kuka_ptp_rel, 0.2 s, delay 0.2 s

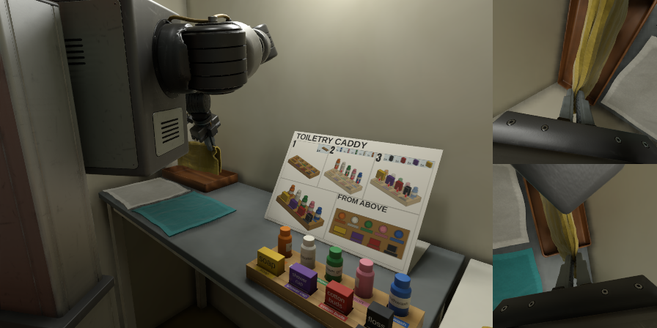R joints 101 6 -113 92 -68 -23 -66, 628 -65 984, 53 -3 -84, 75 -45 49, 7. L joints 103 5 -124 74 -49 -10 45, 718 87 985, 53 -3 -84, -75 45 -49, 7. Torso joints 775. Camera -442 -410 1219, 95 18 -27, 19 -98 -1

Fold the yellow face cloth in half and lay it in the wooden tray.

R: PTP_REL {A1 -1.25, A2 -1.51, A3 -1.92, A4 -4.20, A5 2.22, A6 -2.33, A7 -2.56}
R: GRIP(6.4)
L: PTP_REL {A1 -2.47, A2 -0.31, A3 0.21, A4 -4.31, A5 3.71, A6 -1.24, A7 -3.41}
L: GRIP(5.5)
